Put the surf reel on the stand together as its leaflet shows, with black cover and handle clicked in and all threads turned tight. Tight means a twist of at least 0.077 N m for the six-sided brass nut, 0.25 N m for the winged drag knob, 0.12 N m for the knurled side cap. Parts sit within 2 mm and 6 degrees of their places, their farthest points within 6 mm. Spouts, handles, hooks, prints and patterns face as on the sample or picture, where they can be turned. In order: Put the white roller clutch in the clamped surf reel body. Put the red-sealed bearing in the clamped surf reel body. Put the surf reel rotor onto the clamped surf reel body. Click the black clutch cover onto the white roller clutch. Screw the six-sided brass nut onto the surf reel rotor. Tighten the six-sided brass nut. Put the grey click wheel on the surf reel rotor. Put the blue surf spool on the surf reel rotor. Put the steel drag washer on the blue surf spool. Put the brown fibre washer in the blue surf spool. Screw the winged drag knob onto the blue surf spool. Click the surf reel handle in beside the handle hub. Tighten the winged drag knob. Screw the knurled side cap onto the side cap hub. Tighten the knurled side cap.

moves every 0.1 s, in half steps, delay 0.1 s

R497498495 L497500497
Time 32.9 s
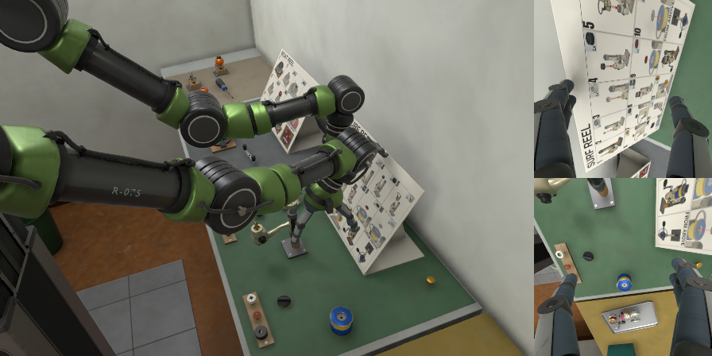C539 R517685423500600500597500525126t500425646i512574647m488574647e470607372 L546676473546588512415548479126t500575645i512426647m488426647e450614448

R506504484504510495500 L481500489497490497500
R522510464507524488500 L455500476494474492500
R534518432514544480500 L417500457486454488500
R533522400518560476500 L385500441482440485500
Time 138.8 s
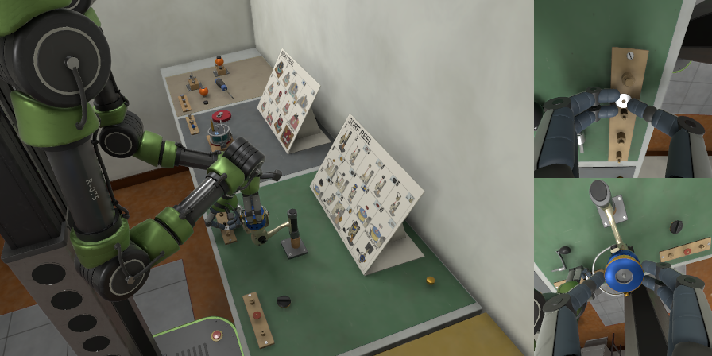C539 R473688449500600500510500401049t500467645i512533647m488533647e416638367 L444735481495600499405495469009t500514629i512488631m488487631e387638480

Rt500504499i500496499m500496499 L499492499500498497500
R499498499t500501500i500499500m500499500 L499482499
Rt500498500i500502500m500502500 L496468499500498494500
R497494500t500497500i500503500m500503500 L497462500501500493500
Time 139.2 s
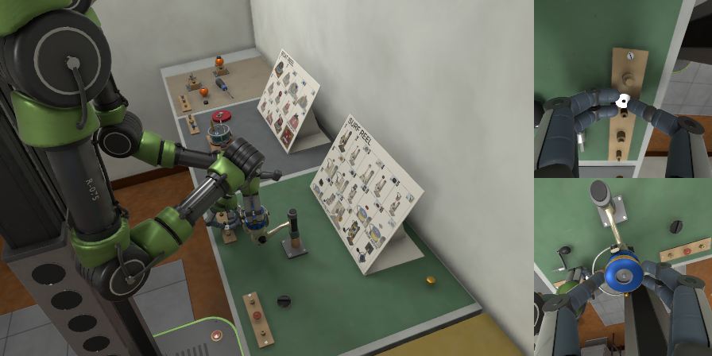C539 R473688449500600500510500401051t500466645i512534647m488534647e416638367 L444733481496600499405496469009t500514630i512488631m488487631e385638480

R497478500t500496500i500504500m500504500 L496466499501500493500
R497462500t500496500i500504500m500504500 L499476499
R499466499 L499488499
R499480499i500501500
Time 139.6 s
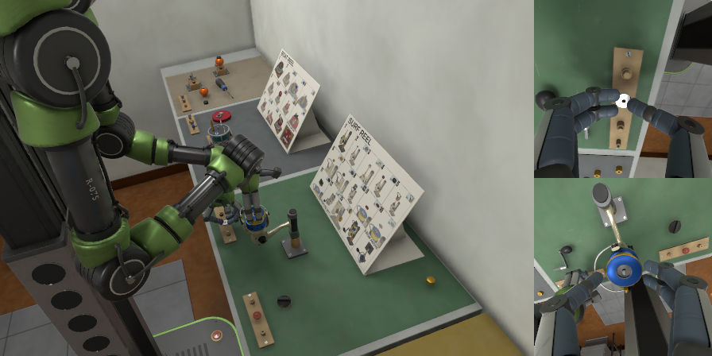C539 R472684450500600500510500401059t500462645i512538647m488537647e416638367 L444728481499600499405499469009t500514630i512488631m488487631e381638480

hold
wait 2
Rt500499500
Rt500494501i500505501m500505501
Rt500483503i500517502m500517502
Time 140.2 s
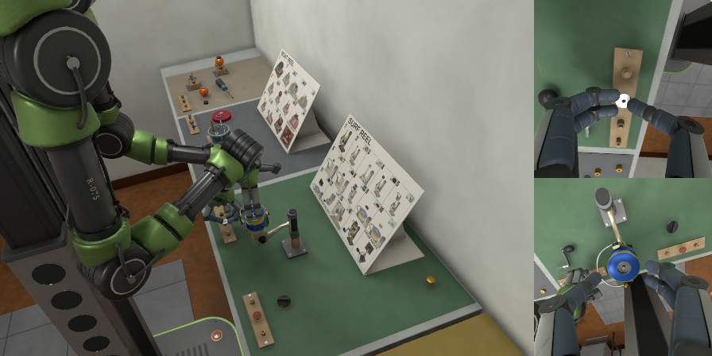C539 R473682449500600500510500401061t500461645i512538647m488539647e416638367 L444728481499600499405499468009t500514630i512488631m488487631e380638480

Rt500475502i500524501m500524501
Rt500471499i500530499m500529499
Rt500479498i500521498m500521498
Rt500488498
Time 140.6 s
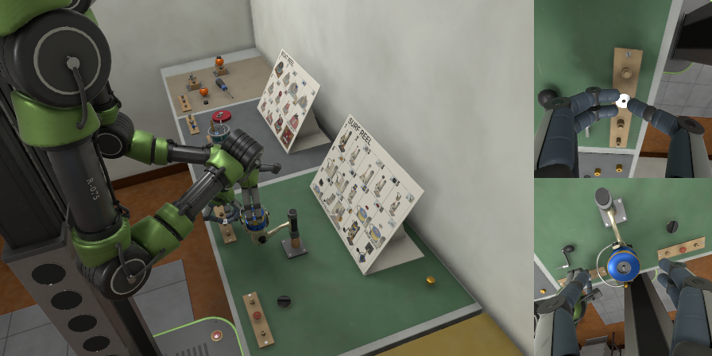C539 R473682449500600500510500401118t500432647i512567648m488566648e416638367 L444728481499600499405499468009t500514630i512488631m488487631e380638480

Rt500496499
hold
R497500494500498500500t500504500i500497500m500496500
R495500468500488500500t500512500i500489500m500488500
R494498434501476501500
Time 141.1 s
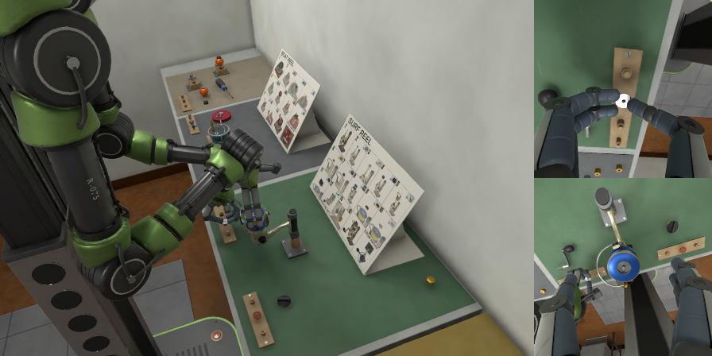C539 R473682449500600500511500401126t500427646i512571647m488571647e416638367 L444728481499600499405499468009t500514630i512488631m488487631e380638480

R494500394501464501500t500510499i500490499m500490499
R492502370501458501500t500510499i500491499m500490499
R492522362501452501500t500510499i500490499m500489499
R490546366501450501500t500511500i500489500m500488500
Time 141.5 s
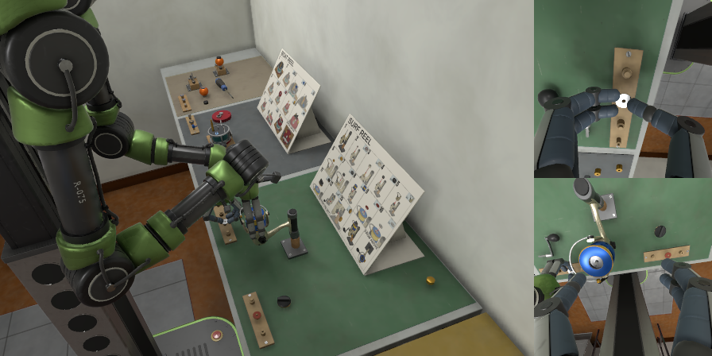C539 R472682432500600501531501405098t500442646i512557647m488556647e405636363 L444728481499600499405499468009t500514630i512488631m488487631e380638480

R492578379500450503500t500512499i500488499m500488497
R492602393500450503500t500512495i500488495m500487493
R494618403500450503500t500512490i500488490m500487487
R494624411501450501500t500513485i500487485m500488487
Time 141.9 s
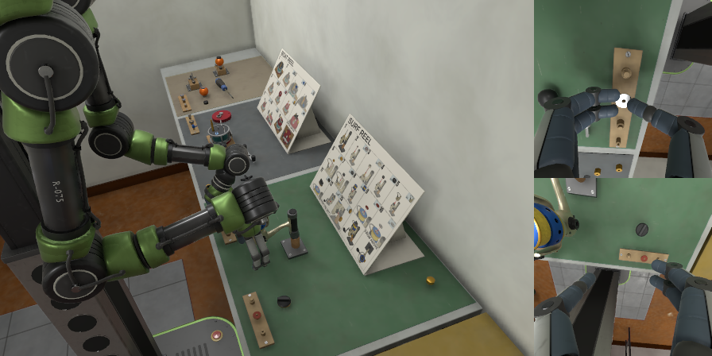C539 R471692414498600502554503416072t500455644i512544645m488542644e399635366 L444728481499600499405499468009t500514630i512488631m488487631e380638480

R494626425501450501500t500512489i500489489m500489491
R496624443501452501500t500511493i500489493m500489496
R497608466501456501500t500507499i500494499m500495500
R497586483501464501500t500504498i500497499m500498499
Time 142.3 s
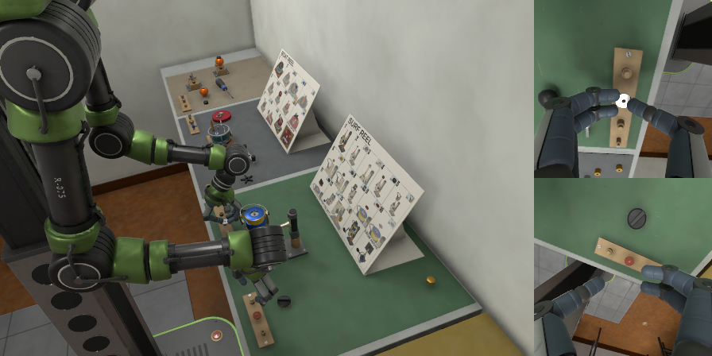C539 R470716400496600503578505437039t500471630i512528631m488526631e404636372 L444728481499600499405499468009t500514630i512488631m488487631e380638480

R497552494t500503500i500497500m500497500
R499526499500490500500t500502499i500498499m500498499
Rt500504499i500497499m500496499
Rt500501500i500499500m500499500
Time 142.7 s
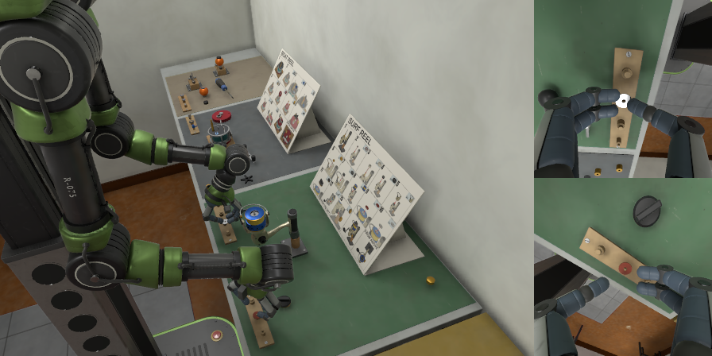C539 R470725399495600503585506447032t500475629i512525630m488523631e408637373 L444728481499600499405499468009t500514630i512488631m488487631e380638480

Rt500503499i500498499m500498499
Rt500501500i500500501m500499500
R499504499i500499500m500500501
R500514497t500501500i500499500m500499500
R500524497500500497500t500499501i500499500m500500501
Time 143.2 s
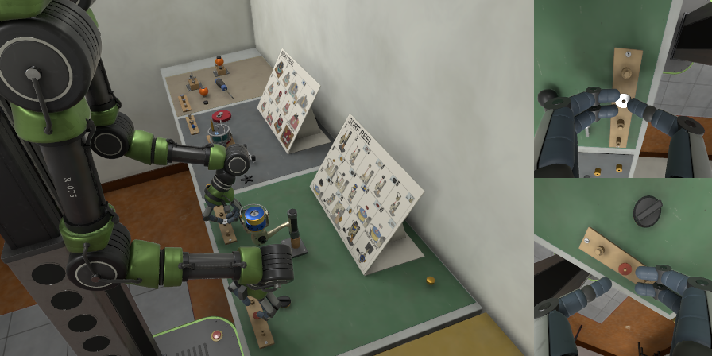C539 R470725399495600503585506447028t500477629i512523630m488522631e408637373 L444728481499600499405499468009t500514630i512488631m488487631e380638480

R499534499
R497534500m500501500
R497526500
R497516500
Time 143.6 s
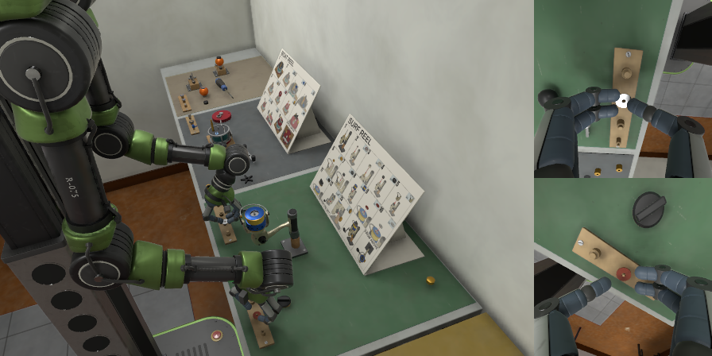C539 R470730398496600503585505447029t500477630i512522630m488522631e410637373 L444728481499600499405499468009t500514630i512488631m488487631e380638480

hold
hold
hold
R499502499t500504500i500496500m500496500
R499504499t500505500i500495500m500495500
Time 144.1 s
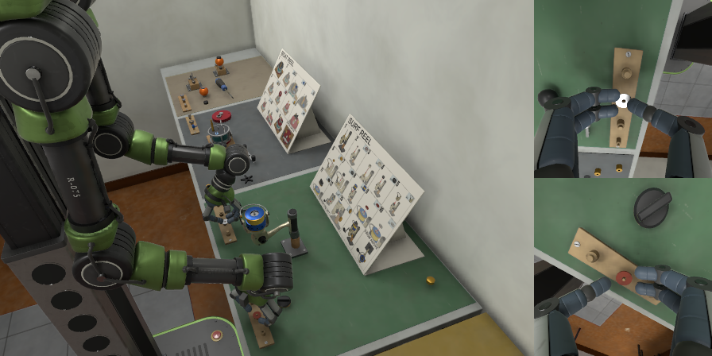C539 R470732399496600503585505447028t500477630i512522630m488522631e410638373 L444728481499600499405499468009t500514630i512488631m488487631e380638480

Rt500505500m500495500
Rt500505500i500495500m500495500
Rt500505500i500495500m500495500
Rt500505500i500495500m500495500
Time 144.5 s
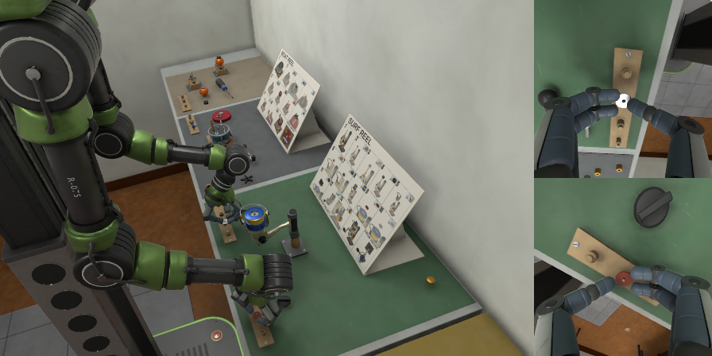C539 R470732398496600503585505447015t500484630i512516630m488516631e411638373 L444728481499600499405499468009t500514630i512488631m488487631e380638480

Rt500505500i500495500m500495500
Rt500505500i500495500m500495500
Rt500505500i500495500m500495500
Rt500501499i500500499m500499499
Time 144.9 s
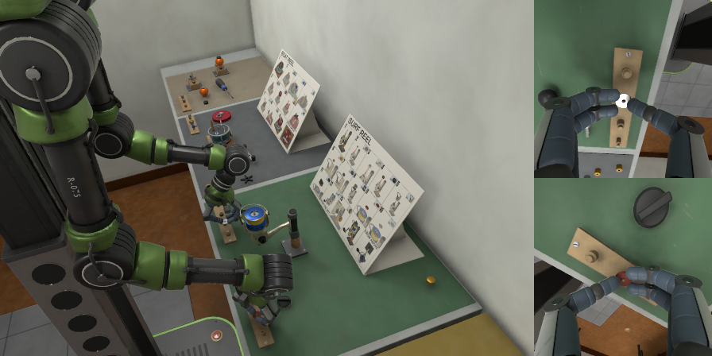C539 R470732398496600503585505447007t500488631i512511631m488512631e411638373 L444728481499600499405499468009t500514630i512488631m488487631e380638480

Rt500503497i500499499m500498498
Rt500505496i500497498m500497498
Rt500506496m500496498
Ri500496498
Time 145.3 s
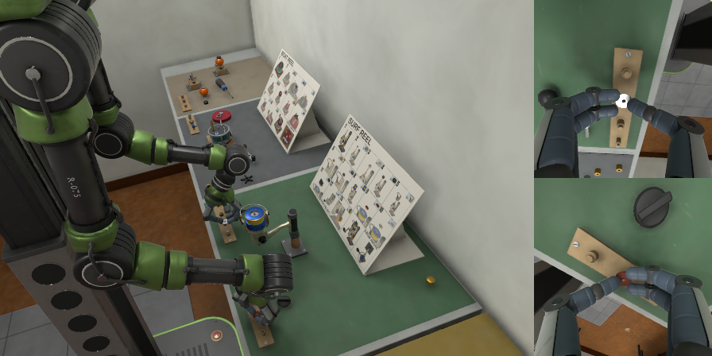C539 R470732398496600503585505447007t500488629i512512630m488511630e411638373 L444728481499600499405499468009t500514630i512488631m488487631e380638480

R499496499
R499486499
R499474499
R497464500
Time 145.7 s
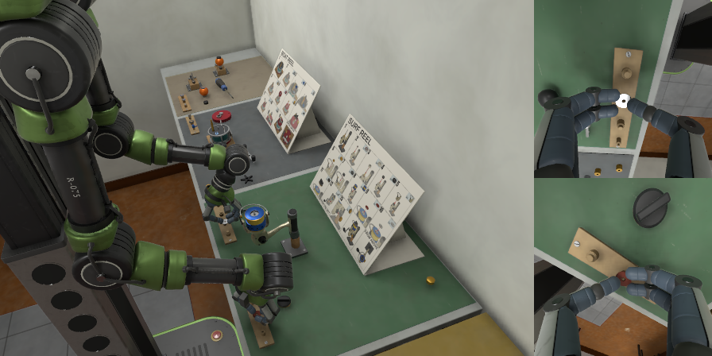C539 R470730398496600503585505447006t500488629i512512630m488511630e410637373 L444728481499600499405499468009t500514630i512488631m488487631e380638480

R497464500
R497472500
R499484499
hold
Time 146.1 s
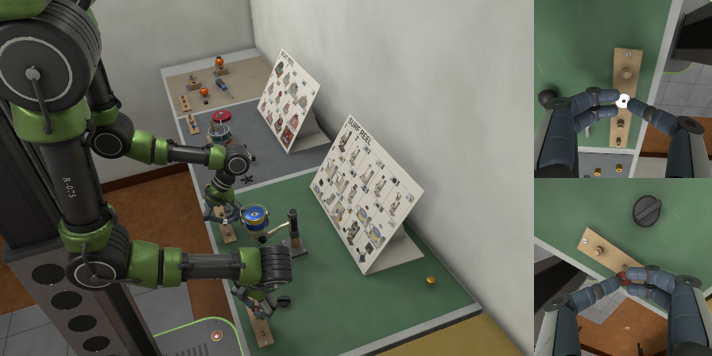C539 R470725398496600503585505447006t500488629i512512630m488511630e407637373 L444728481499600499405499468009t500514630i512488631m488487631e380638480

hold
hold
R499474521
R501446545
R500412572499500499500
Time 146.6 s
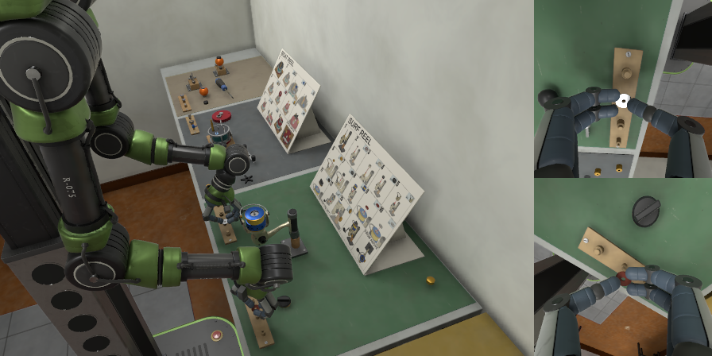C539 R470723400496600503585505447006t500488629i512512630m488511630e407637372 L444728481499600499405499468009t500514630i512488631m488487631e380638480

R500394586
R500384595500500497500
R502380599500500497500
R502386607500500497500
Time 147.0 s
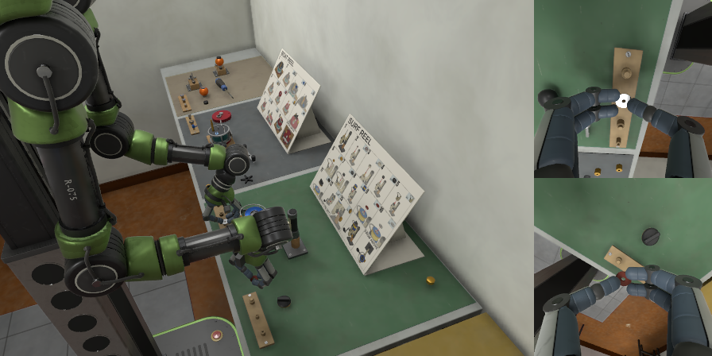C539 R471708412497600501585503447006t500488629i512512630m488511630e408637369 L444728481499600499405499468009t500514630i512488631m488487631e380638480

R502396616500502497500
R502424627500500497500
R502450630
R501476617500498500500
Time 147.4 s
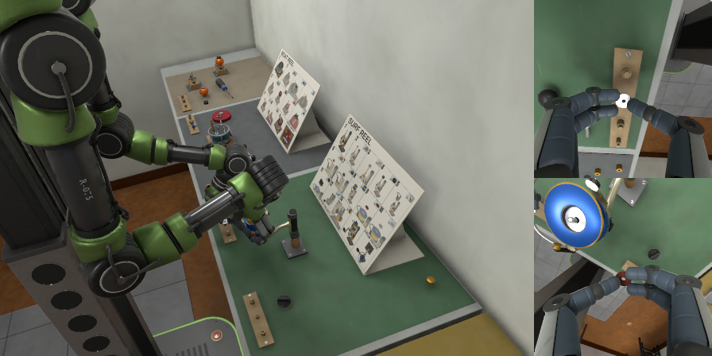C539 R472689434500600500585500447006t500488629i512512630m488511630e419638372 L444728481499600499405499468009t500514630i512488631m488487631e380638480

R500490595500500500500
R500498558
hold
hold
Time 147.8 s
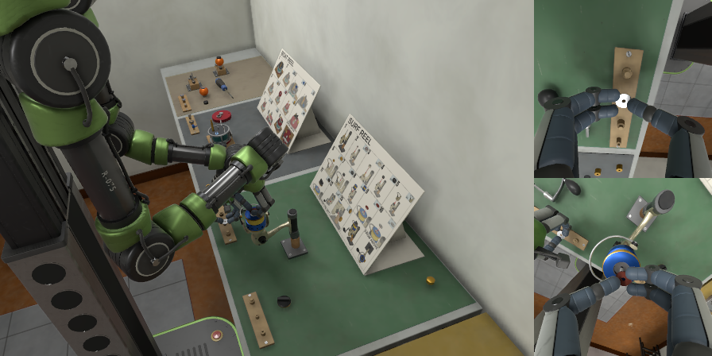C539 R472687449500600500585500447006t500488629i512512630m488511630e426638378 L444728481499600499405499469009t500514630i512488631m488487631e380638480

hold
hold
hold
hold
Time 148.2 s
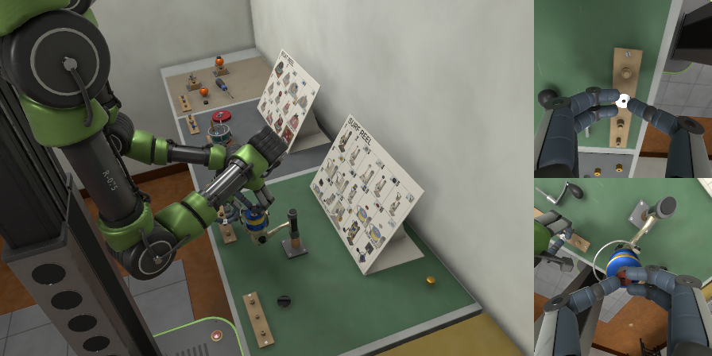C539 R472687450500600500585500447006t500488629i512512630m488511630e426638378 L444728481499600499405499468009t500514630i512488631m488487631e380638480

R499502499
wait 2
R499508496
R497516494
R497520494
R497518497
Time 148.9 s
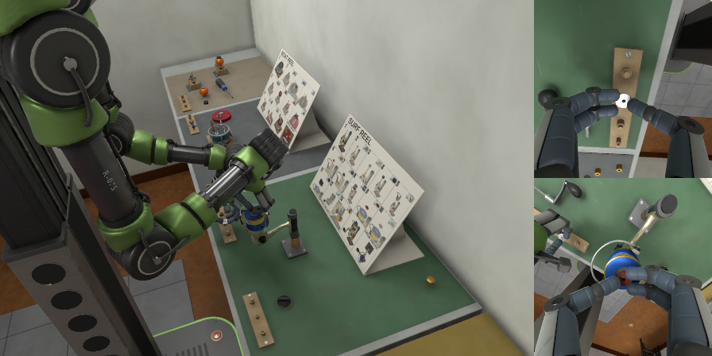C539 R472689449500600500585500447006t500488629i512512630m488511630e425638378 L444728481499600499405499468009t500514630i512488631m488487631e380638480

R499512499
hold
hold
hold
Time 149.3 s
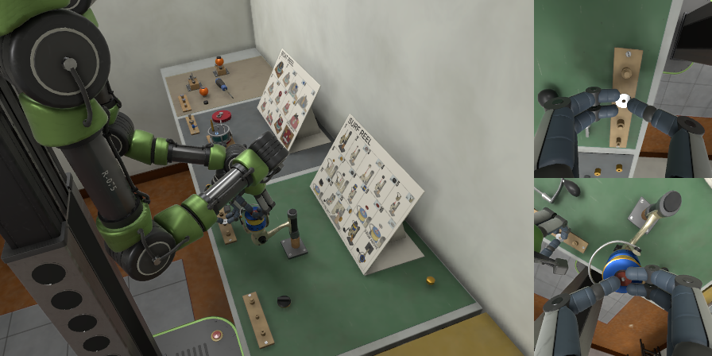C539 R472690449500600500585500447006t500488629i512512630m488511630e425638378 L444728481499600499405499468009t500514630i512488631m488487631e380638480

hold
Rt500505497i500497498m500497498
R499498499t500500498i500501499m500501499
Rt500495500i500505500m500505500
Rt500493501i500506501m500507501
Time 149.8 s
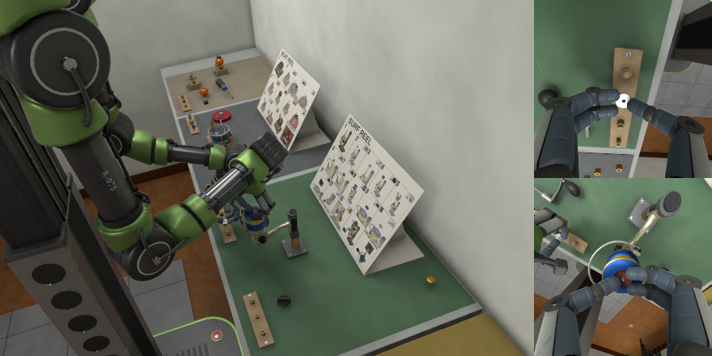C539 R472690449500600500585500447009t500487628i512513630m488512630e425638378 L444728481499600499405499468009t500514630i512488631m488487631e380638480

Rt500493501i500506501
Ri500503501
Rt500499500i500501500
R496498499
R496488499
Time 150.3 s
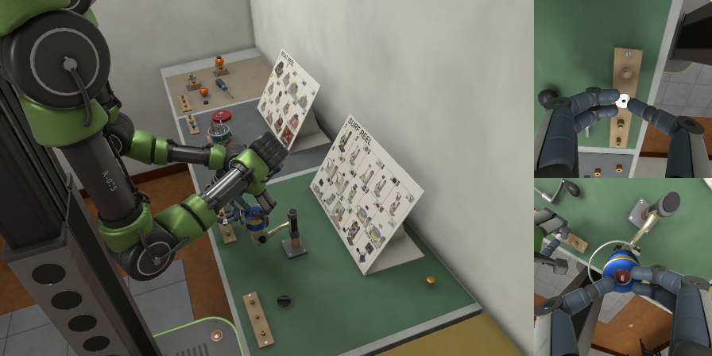C539 R472690449500600500585500447020t500481629i512518631m488518631e425638378 L444728481499600499405499468009t500514630i512488631m488487631e380638480

R496474499
R499462499
R499458499
R499470499
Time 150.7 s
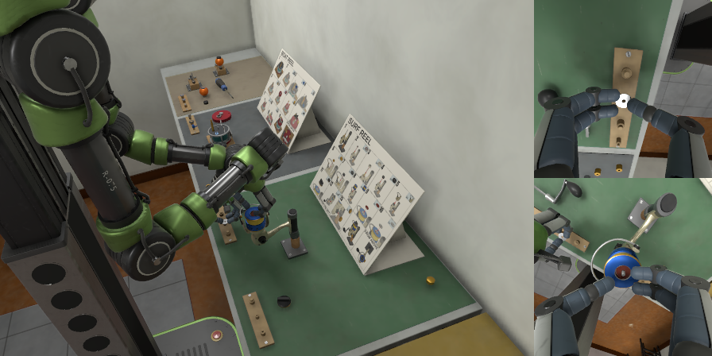C539 R472685449500600500585500447020t500481629i512518631m488518631e426638378 L444728481499600499405499468009t500514630i512488631m488487631e380638480

R497484500
hold
hold
hold
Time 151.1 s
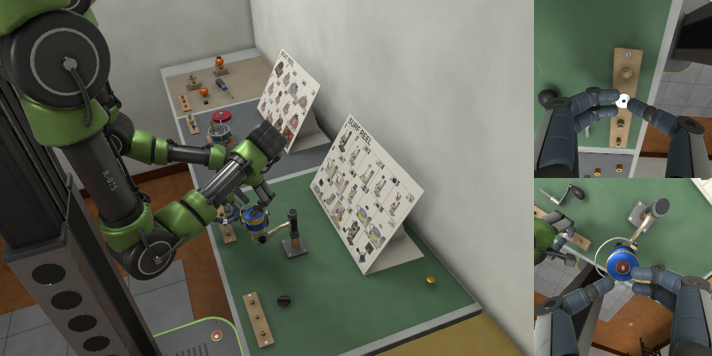C539 R472682449500600500585500447020t500481629i512518631m488518631e426638378 L444728481499600499405499468009t500514630i512488631m488487631e380638480

hold
Rt500493507i500507506m500506506
Rt500476516i500524515m500523515
Rt500456517i500543517m500543517
Rt500456509i500547509m500548509
Ri500533501
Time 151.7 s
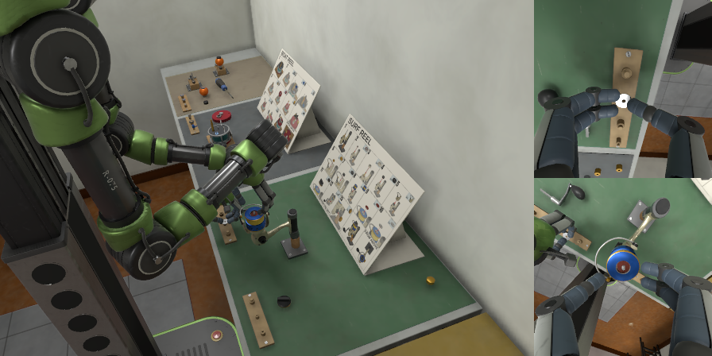C539 R472682449500600500585500447083t500449647i512549648m488549648e426638378 L444728481499600499405499468009t500514630i512488631m488487631e380638480

Rt500483498i500517498
hold
Rt500496499m500502499
R500500494499502499500t500504500i500496500m500497500 L499494499500496497500
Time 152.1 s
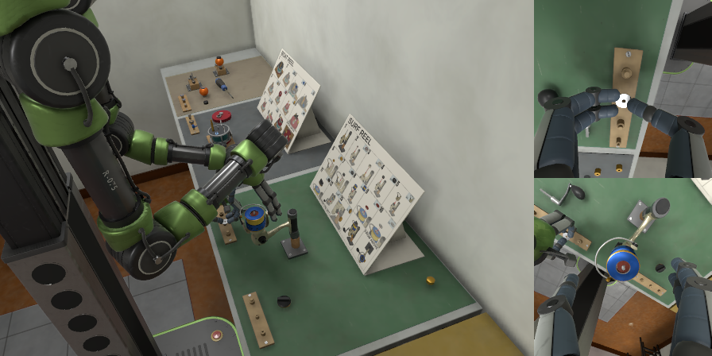C539 R472682449500600500585500447126t500425646i512574647m488573647e426638378 L444728481499600499405499468009t500514630i512488631m488487631e380638480

R511498466499516499500t500512500i500488500m500489500 L500464497501482487500
R524498432500532500500m500489500 L501428493502462474500
R539500393500548500500t500510499i500490499m500490499 L510388481501442470500
R547508370500560500500t500510499i500489499m500490499 L519364469497428475500
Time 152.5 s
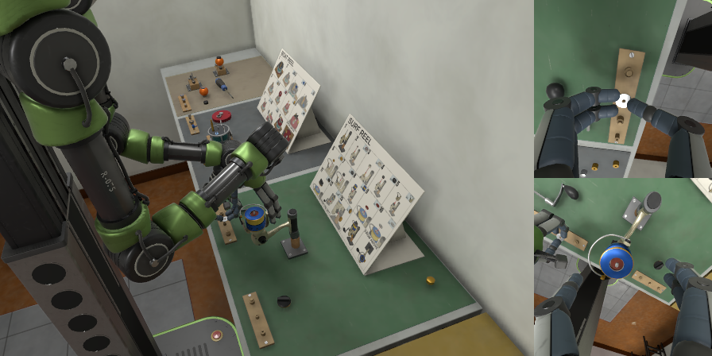C539 R475682443500600500579500439109t500436646i512563647m488562647e422638374 L444721481508600500410507457009t500514630i512488631m488487631e371637479

R548536369499566499500t500511500i500489500m500489500 L535352455491422483500
R546570377499568499500t500511500i500488500m500488500 L547356445486422492500
R539606399499568499500t500512500i500487500m500488500 L565376429483428506500
R532630417499568499500t500511500i500488500m500488500 L582400412483438517500
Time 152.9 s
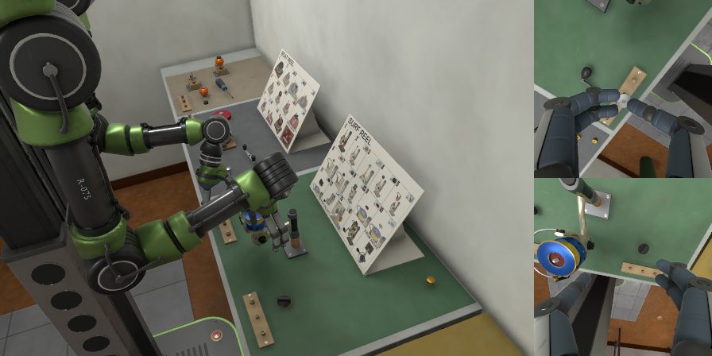C539 R483689421499600500551501414084t500449646i512549647m488549647e411638371 L450697473516599502438512422009t500514630i512488631m488487631e366636479

R523642436499570499500t500511500i500488500m500488500 L594438396489446526500
R517642450497568497500t500512500i500488500m500488500 L597470391496454527500
R509624467497560497500t500512500i500488500m500488500 L586492402498456520500
R504600482499548496500t500512500i500488500m500488500 L568500421499460510500
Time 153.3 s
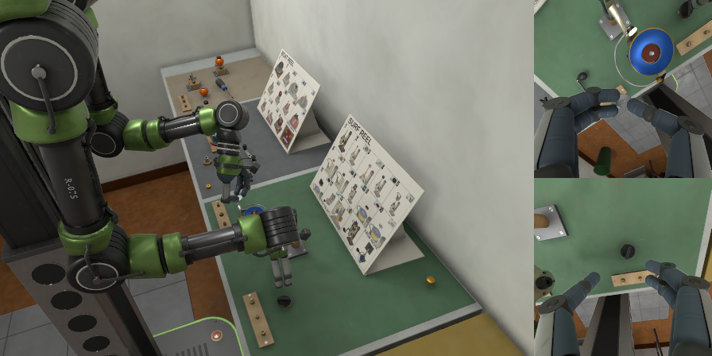C539 R487712411499600500513500401055t500463646i512535647m488535647e407637372 L466686457502600500465501406009t500514630i512488631m488487631e386638481

R498562493500530497500t500512500i500488500m500488500 L539502451499472501500
R496530499500516497500t500509500i500492500m500492500 L517502477
Rt500504499i500497499m500497499
Rt500503500i500497500m500497500
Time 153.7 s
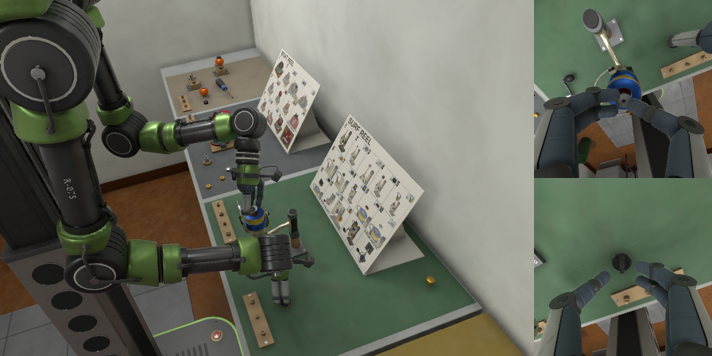C539 R488722409500600500496500400030t500476646i512523647m488523647e407637371 L473686449500600500480500402009t500514630i512488631m488487631e390638480

Rt500502500i500499500m500498500
Rt500506498i500496499m500496499 L499502499500500500500
Rt500501500i500500501m500499500
Rt500503499i500498499m500498499 L497506500
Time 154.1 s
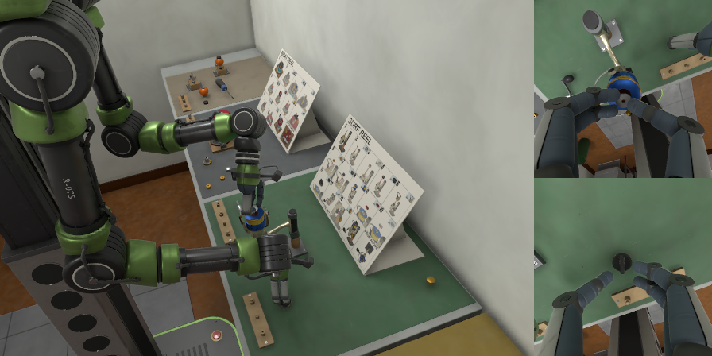C539 R488722409500600500495500400024t500480645i512520646m488520646e407637371 L473687449500600500480500402009t500514630i512488631m488487631e390638480

Rt500499500i500501500m500500501 L496512501
Rt500503499i500497499m500497499 L496518501
Rt500506498i500496499m500495499 L496520501
Rt500507498i500494499m500494498 L497516500
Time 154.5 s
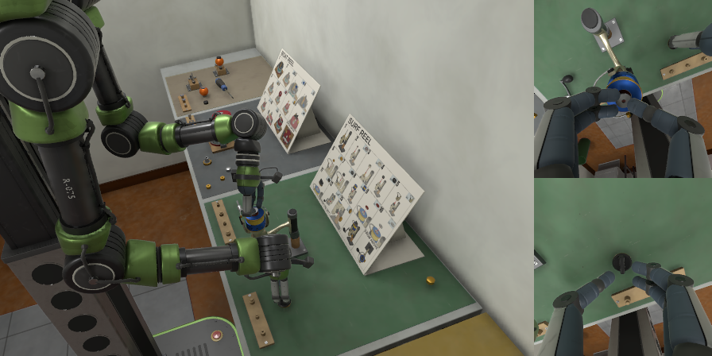C539 R488722409500600500495500400021t500481644i512520646m488519646e407637371 L473688449500600500480500402009t500514630i512488631m488487631e390638480

Rt500498502i500500501m500501501
Rt500498502i500501501m500501501
Rt500495502i500502501m500503501
hold
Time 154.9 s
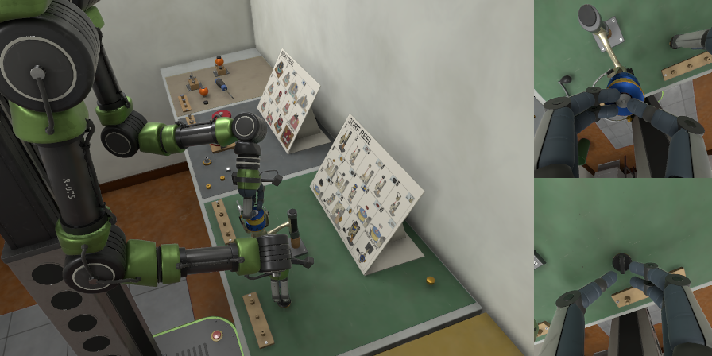C539 R488722409500600500495500400019t500482645i512518646m488518646e407637371 L472690449500600500480500402009t500514630i512488631m488487631e390638480

hold
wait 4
R499510501 Lt500497498i500502499m500502499
R497520503500498500500 L497498500t500499500i500501500m500501500
R497532503 Lt500502500i500498500m500498500
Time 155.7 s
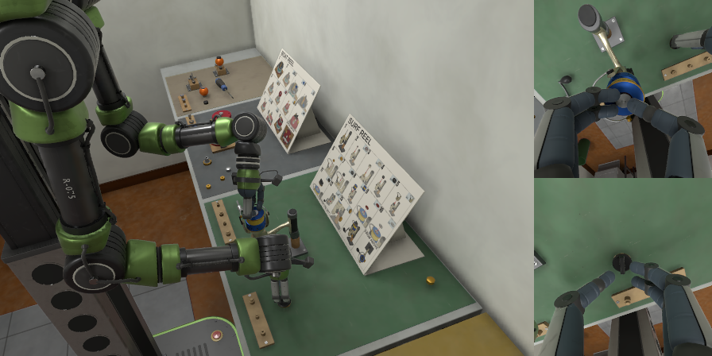C539 R488723410500600499496499400021t500480645i512518646m488519646e407637371 L472690449500600500480500402009t500514630i512488631m488487631e389638480

R499538501501496501500 Lt500503500i500497500m500497500
R499534501 Lt500505500i500495500m500495500
R500524500 Lt500506500i500494500m500494500
Lt500504500
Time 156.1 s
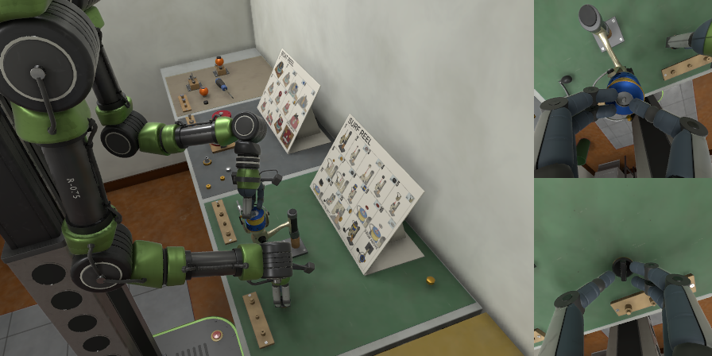C539 R488728410500600500497500400021t500480645i512518646m488519646e410637372 L472690449500600500480500402016t500517630i512484631m488484631e389638480

L499498499
L499488499
L499474499
L497464500
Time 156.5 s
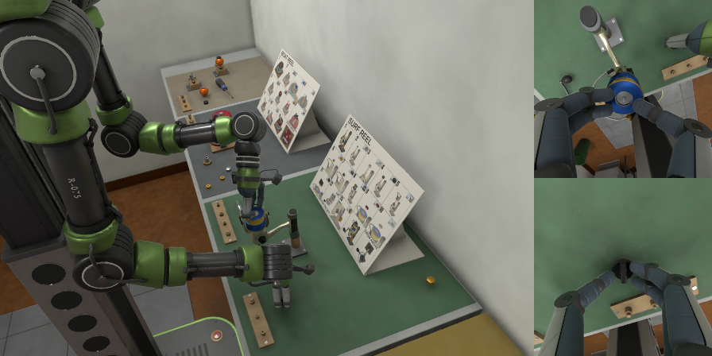C539 R488729410500600500497500400021t500480645i512518646m488519646e410637372 L473688449500600500480500402023t500520630i512481631m488480631e390638480

L497460500
L497470500
hold
hold
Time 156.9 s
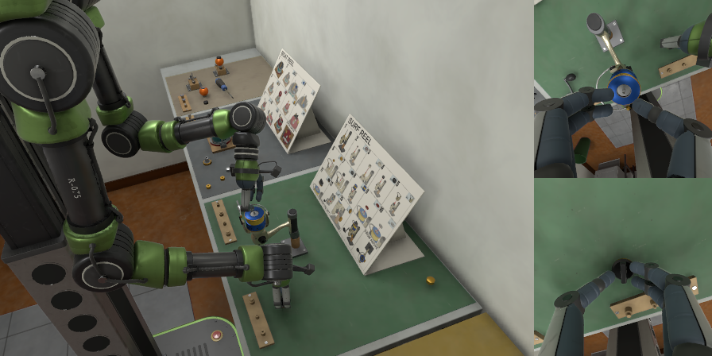C539 R488729410500600500497500400021t500480645i512518646m488519646e410637372 L472683449500600500480500402023t500520630i512481631m488480631e390638480

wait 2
Lt500507506i500494506m500494506
Lt500524516i500477515m500477515
Lt500543516i500458516m500458516
Lt500543510i500453509m500454509
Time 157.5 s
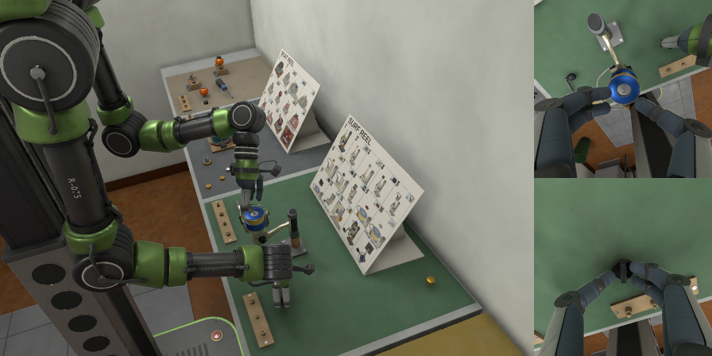C539 R488729410500600500497500400021t500480645i512518646m488519646e410637372 L472682449500600500480500402051t500535641i512467642m488467642e390638480

hold
Lt500516498m500484498
Li500495499
hold
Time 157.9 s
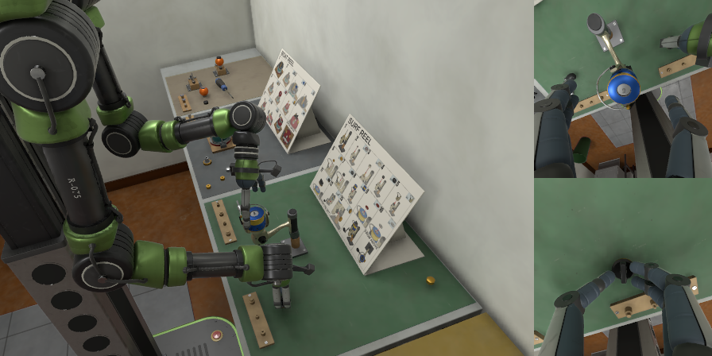C539 R488729410500600500497500400021t500480645i512518646m488519646e410637372 L472682449500600500480500402126t500573646i512427647m488427647e390638480

R497502500t500504500i500497500m500497500 L496500504t500497500i500504500m500503500
Rt500505500i500496500m500496500 L488496533t500489500i500512500m500511500
R497504500 L479492565t500489500m500511500
Rt500505500i500496500m500496500 L471490600t500490499i500510499m500510499
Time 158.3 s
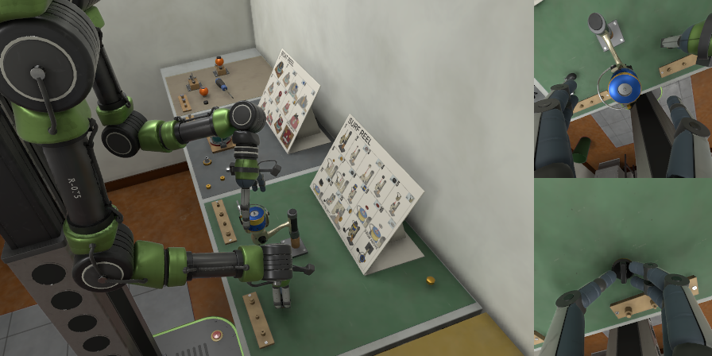C539 R488729410500600500497500400015t500484645i512515646m488516646e410637372 L472682452500600500480500402116t500567646i512435647m488434647e388638481

Rt500505500i500496500m500496500 L465488617500498497500t500490499i500510499m500510499
Rt500505500i500496500m500496500 L461486627501492490500t500489500i500511500m500511500
Rt500505500i500496500m500496500 L459486630501484482500t500488500i500512500m500512500
Rt500501500i500501500m500501500 L457488628504480476500t500488500i500512500m500512500
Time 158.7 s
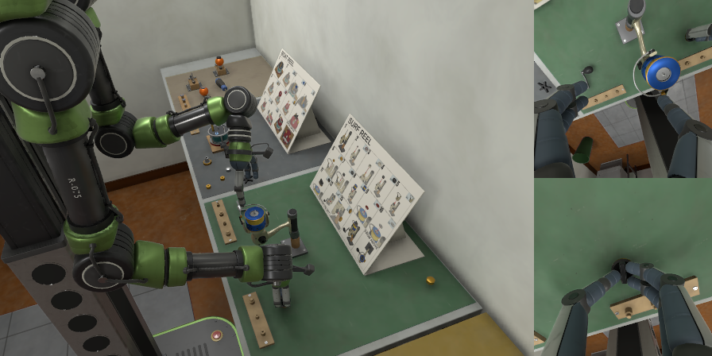C539 R488730410500600500497500400007t500488646i512512646m488513646e410637372 L467680469502600499481500402094t500556645i512446647m488445647e383638480

Rt500503498i500498499m500498499 L457488628508480472500t500489500i500512500m500512500
Rt500506497i500495498m500495498 L457488628519494466500t500488500i500512500m500512500
Rt500508496i500493497m500493497 L459490627529512461500t500488500i500512500m500512500
L460500620546540464500t500488500i500512500m500512500
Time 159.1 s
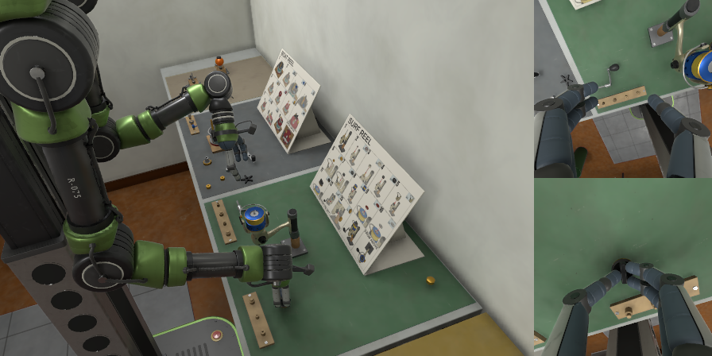C539 R488730410500600500497500400005t500490645i512512646m488512646e410637372 L460678493521598505491507401062t500540646i512461647m488461647e370636472

Rm500494498 L464516607557562472500t500488500i500512500m500512500
L472542581562586490500t500488500i500512500m500512500
L481568554558602509500t500488500i500512500m500512500
L495594520547610523500t500496499i500503499m500503499
